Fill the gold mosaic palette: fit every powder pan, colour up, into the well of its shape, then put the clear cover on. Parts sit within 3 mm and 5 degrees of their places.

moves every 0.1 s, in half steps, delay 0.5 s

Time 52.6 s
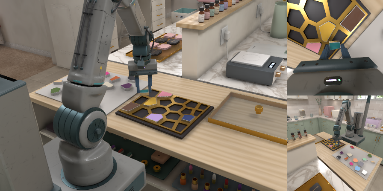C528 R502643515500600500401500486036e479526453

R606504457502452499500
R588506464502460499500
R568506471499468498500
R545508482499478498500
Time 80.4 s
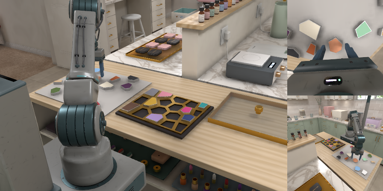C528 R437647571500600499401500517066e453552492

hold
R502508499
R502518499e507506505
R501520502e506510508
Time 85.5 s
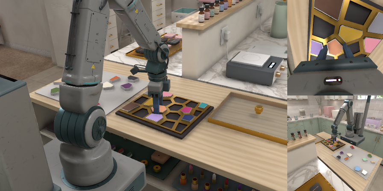C528 R509649493500600500526500597050e470523450

R500492500
R500478500
R491470505500498500500
R476474515500496500500
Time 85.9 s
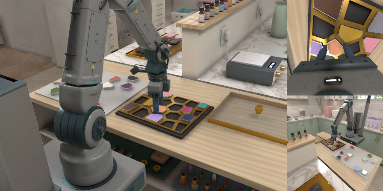C528 R509649493500600500527500596054e470523450

R456482532500492500500
R432488547500490500500
R414494560500486500500
R404496566500484500500
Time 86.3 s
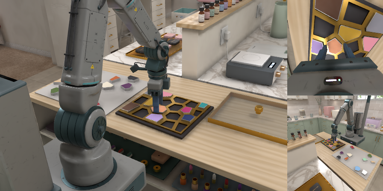C528 R508646493500600500526500596054e470523448

R399498570500484500500
R397500570500484500500
R398500571500482500500
R398500571500482500500
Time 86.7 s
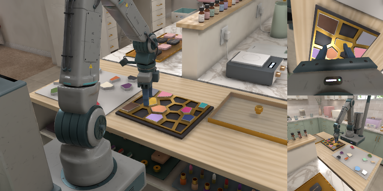C528 R497643501500600500520500598054e465522447

R399500570500484503500
R399500570500484503500
R399500570501484502500
R399500570500484500500
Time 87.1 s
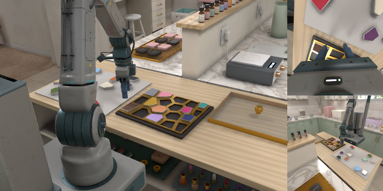C528 R475642517501600500507500600054e459523453

R398498571500484500500
R398500571501484502500
R401502569501484502500
R404506566500484500500
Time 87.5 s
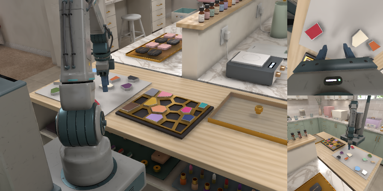C528 R450642535500600499493501600054e451529466

R416510559500486500500
R431516548501488502500
R452516536501492502500
R468514522503494500500
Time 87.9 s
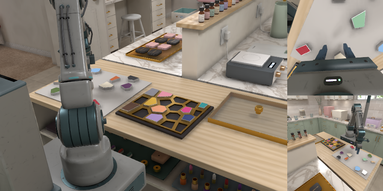C528 R431642549500600499482501598054e445535474

R483508511
R495502504
hold
hold
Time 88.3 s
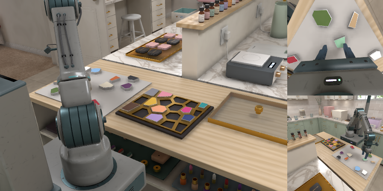C528 R413645561500600499473501596054e437546485

hold
R500508500
R501516502
R501520502
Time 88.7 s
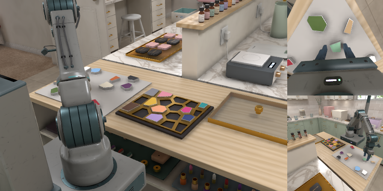C528 R410647563500600500471500596054e434549487

R502516499
R502510499
R500506500500500500460
R500502500500500500460
R500500500500500500460
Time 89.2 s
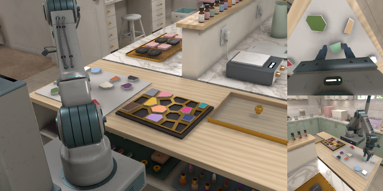C528 R410648563500600500471500596054e434550488

R500498500500500500490
R500496500500500500490
R500484500500500500490
R503470497500498500500
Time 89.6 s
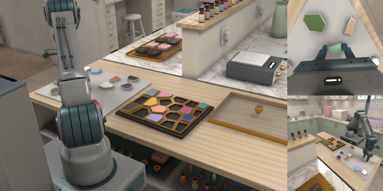C528 R411651563500600500471500596054e434551489

R514466486500492500500
R529470473500482500500
R552478456500470500500
R572486439498460501500
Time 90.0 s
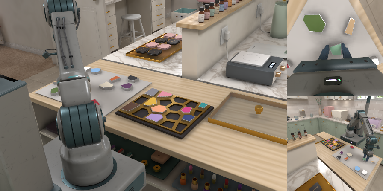C528 R411651563500600500471501596041e434551489

R584492429498454501500
R590496423500450500500
R590498421499448498500
R592498419499446498500
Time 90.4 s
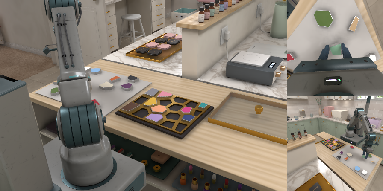C528 R415644559500600500461500592041e437546485

R592500419499446498500
R590500421500448500500
R591500422500448500500
R593500421499448498500
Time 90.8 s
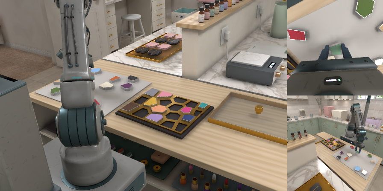C528 R433643543500600500431500573041e448535474

R591500422499446498500
R591500422499446498500
R592500419499448498500
R592500419500448500500
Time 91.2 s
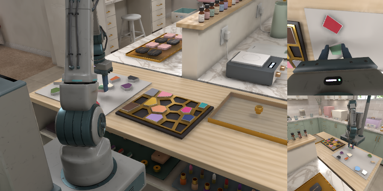C528 R453643525500600500408500540041e458527461

R591498422500446500500
R593500421499446498500
R592500419499448498500
R591500422499448498500
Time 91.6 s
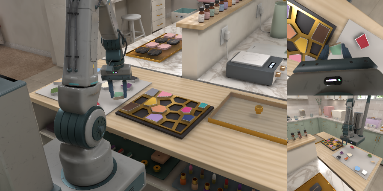C528 R473643508500600500400500501041e464522448

R588502425499448498500
R584504429499450498500
R572506439499458498500
R555508453500468500500
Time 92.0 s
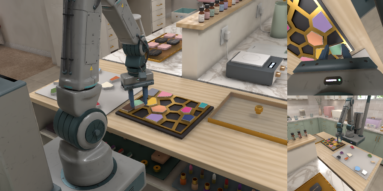C528 R493643490500600500408499462041e467519437

R537508469500478500500
R521506482499486498500
R511502491
hold
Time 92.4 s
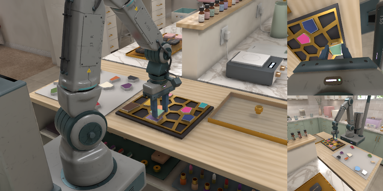C528 R511643473500600499428499430041e470519432

hold
hold
R501508502
R501516502500498500500
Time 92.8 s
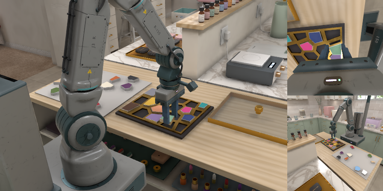C528 R518645467500600499439499421041e473519431

R500516500
R499512498
R500512500
R500512500
hold
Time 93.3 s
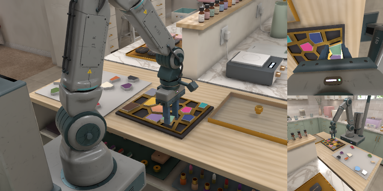C528 R518645467500600499439499421041e474520431

R500502500
hold
hold
R500500500500500500510
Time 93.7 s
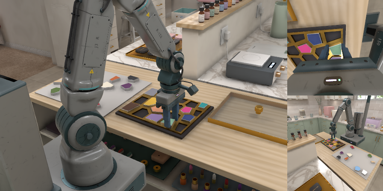C528 R519649467500600499440499420041e477520433

R500500500500500500504
R500498500
R500484500
R497472500
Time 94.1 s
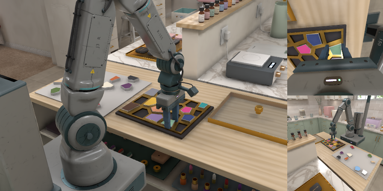C528 R519649467500600499440499420041e477521433

R484470509500502500500
R469478519500506500500
R445486534500508500500
R423490545500512500503
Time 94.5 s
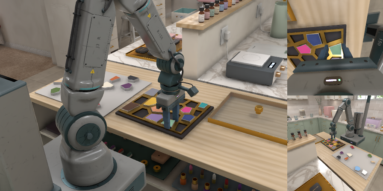C528 R519649467500600499440499420045e477521433

R409494554500514500500
R403498559500514500500
R400500559500516500500
R399500560501516502500
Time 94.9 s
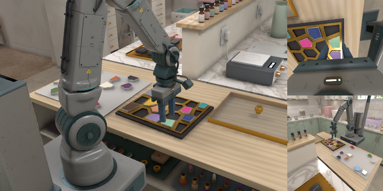C528 R514643470500600499438499422045e471519431

R399500560501516502500
R400500559501516502500
R402500560501514502500
R402500560500514503503
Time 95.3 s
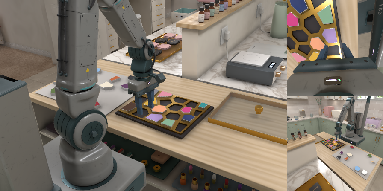C528 R494642482501600499430500429048e465518431

R403504559500516503500
R408508555501516502500
R423514545501512502500
R440516535501508502500
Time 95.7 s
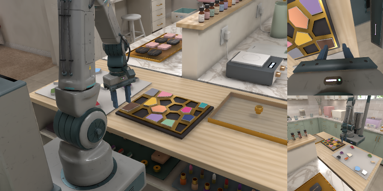C528 R472642495501600499422500438048e462518436

R460514524500506500500
R476512515500504500500e504510523
R490506506e508504512
R498502501e503500503
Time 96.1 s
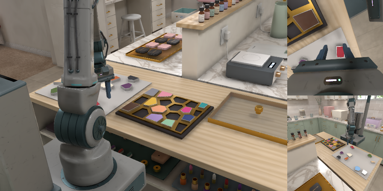C528 R452644508500600499415500447051e461521446

hold
hold
hold
R502508499
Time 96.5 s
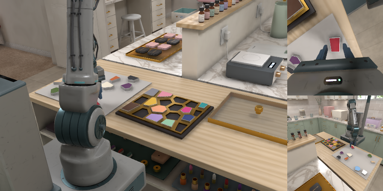C528 R444647513501600498413500450051e460524455

R502516499
R501518502
R500516500
R500510500
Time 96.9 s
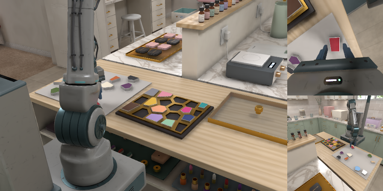C528 R444647513500600499413500450051e461524455

R500506500500500500460
R500502500500500500460
R500500500500500500464
hold
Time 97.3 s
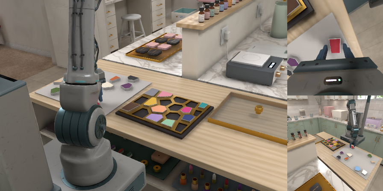C528 R444650513500600499413500450051e461525458

R500498500
R500484500
R503470500500502500500
R514468498500510500500
R530472501500518500500
R552480503500532500500
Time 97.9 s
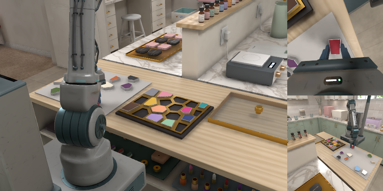C528 R444651513500600499413500450036e461526458

R569488501500546500500
R581494502500554500500
R588496504500558500500
R590498504500560500500
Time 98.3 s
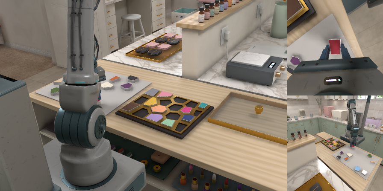C528 R445646513500600499412500453036e461524454

R590500504500560500500
R586502503500558500500
R584504502500554497500
R571506503500546497500
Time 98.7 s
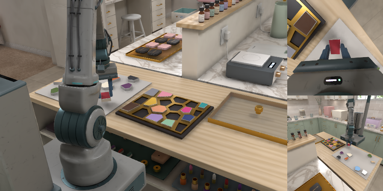C528 R459643513500600499401500483036e463523451

R554508501500536500500
R535508501500524500500
R521506500500514500500
R510502499
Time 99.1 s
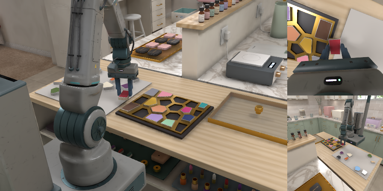C528 R479643514499600499404499528036e468523451

R503500500
R500500500
hold
hold
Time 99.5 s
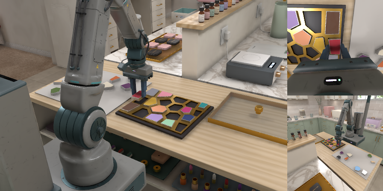C528 R491645514499600499416500554036e471525454

R500506500
R501514502
R501516502
R500514500
R499512498
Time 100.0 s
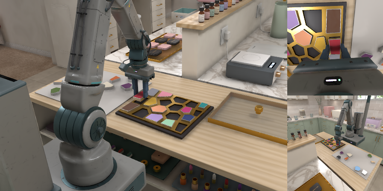C528 R492645514499600499417500556036e472525454

R500510500
R500506500
R500502500
hold
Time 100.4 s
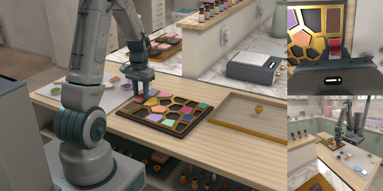C528 R492647514499600499417500556036e473526456

hold
R500502500500500500510
R500502500500500500504
hold
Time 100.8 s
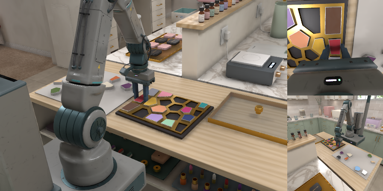C528 R492649514499600499417500556036e473527457

hold
R500490500
R500476500
R491470505500502500500
R475474514500506500500
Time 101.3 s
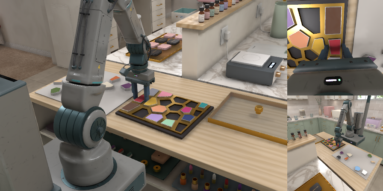C528 R492650514499600499417500556040e473527457

R451480529500512500500
R426486542500518500500
R405492552500524500500
R393496560500526500500
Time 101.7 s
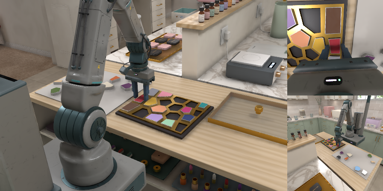C528 R492647514500600499417500556040e473526456

R389498563500528500500
R389500563500528500500
R387500562500528500500
R387500562501528502500
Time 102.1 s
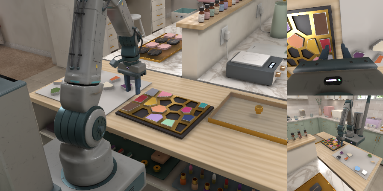C528 R482643520500600499422500563040e468525456

R389500563501526502500
R389500563500526500500
R389500563500528500500
R387500562503528500500
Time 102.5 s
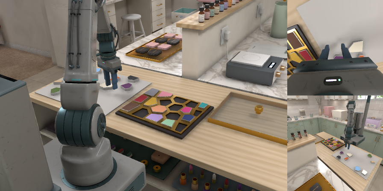C528 R455642536500600499439501579040e456530468

R392502561503528500500
R396506560500526500500
R406512554500522500500
R424516544501518502500
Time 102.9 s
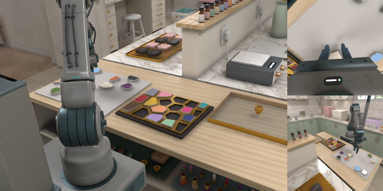C528 R434642548500600499454501589040e448536476

R445516531501514502500
R467514520501510502500
R482508510
R495502504
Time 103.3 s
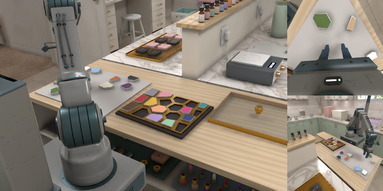C528 R410643562501600499474501597040e434548486

hold
hold
R500500500
hold
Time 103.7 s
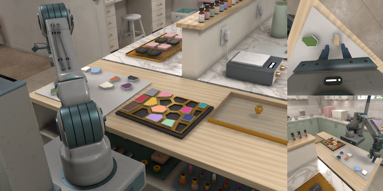C528 R397646570501600499485501599040e426558492

hold
R500508500
R500516500
R502520499
R502516499
R500510500
R500506500500502500460
